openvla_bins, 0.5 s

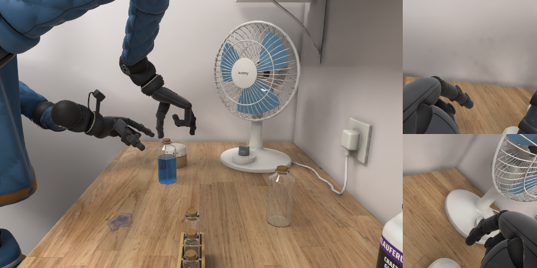R -68 -5 832, 2 97 25, 98 -7 18, 50, tips 17 1 123, 28 91 125, 6 44 75, -13 40 67. L -166 20 858, 82 56 12, -3 25 -97, 59, tips 16 5 123, 28 -97 125, 6 -43 75, -13 -40 67. Camera 1210, 0 -97 -24

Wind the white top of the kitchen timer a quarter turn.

127 128 130 128 127 128 133 128 128 128 128 128 128 128 128 128 128 128 128 128 128 128 128 128 128 158 128 128 128 128 128 128 128 128 128 128 128 128
